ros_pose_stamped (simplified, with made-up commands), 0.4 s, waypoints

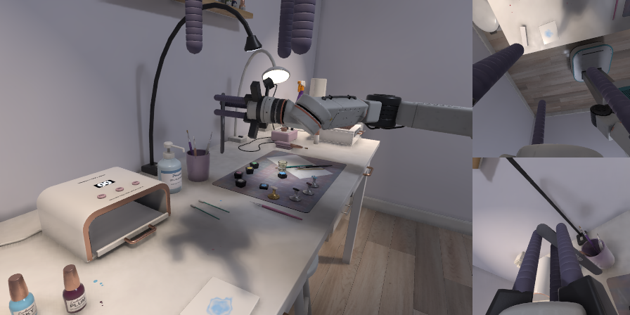R 801 85 247, 99 15 2, 15 -99 5, 29. L 495 444 372, 0 0 -100, 0 -100 0, 116. Camera 349 713 349, 50 -80 -31, -84 -54 3
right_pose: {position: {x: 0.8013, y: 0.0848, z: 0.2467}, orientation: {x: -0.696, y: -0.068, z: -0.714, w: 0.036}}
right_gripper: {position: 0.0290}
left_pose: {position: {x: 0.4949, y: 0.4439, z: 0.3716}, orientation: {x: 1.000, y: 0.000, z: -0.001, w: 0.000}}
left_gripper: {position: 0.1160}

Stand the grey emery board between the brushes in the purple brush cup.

right_pose: {position: {x: 0.8183, y: 0.0769, z: 0.2485}, orientation: {x: -0.693, y: -0.031, z: -0.720, w: 0.033}}
right_gripper: {position: 0.0003}
left_pose: {position: {x: 0.4945, y: 0.4446, z: 0.3715}, orientation: {x: 1.000, y: 0.000, z: 0.000, w: 0.000}}
